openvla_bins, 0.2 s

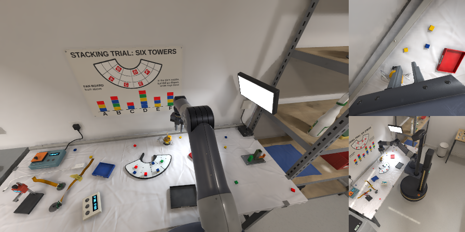R 32 92 933, -1 79 62, 92 25 -30, 28. Base. Head -8 38. Camera 758, 0 -79 -62

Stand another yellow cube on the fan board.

135 143 153 129 143 140 64 128 128 128 128 128
